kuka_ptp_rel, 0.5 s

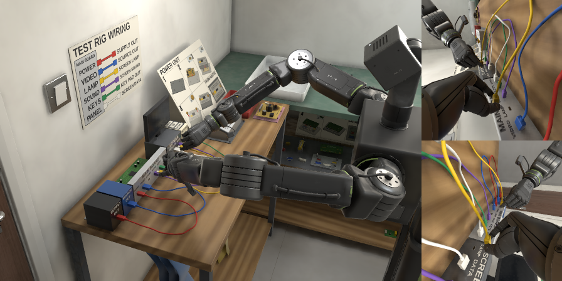R joints 107 29 -131 83 23 1 25, 680 -81 80, 77 1 -64, 1 100 3, 3, tips 11 27 104, 13 49 106, 6 37 55, -8 36 49, -18 34 45. L joints 107 28 -131 83 29 2 19, 681 78 80, 77 -3 -64, 0 100 -4, 2, tips 12 -28 105, 13 -50 106, 5 -37 56, -8 -35 50, -18 -34 45. Torso joints 632. Base. Camera 168 1009 851, 30 -80 -53, -93 -36 1

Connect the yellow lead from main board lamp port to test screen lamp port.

R: GRIP(0.0)
L: GRIP(0.0)
L: SET_thumb({thumb_x -0.5, thumb_y 1.0, thumb_z -0.2})
SET_base({forward -0.5, left 0.0, turn_left 0.00})
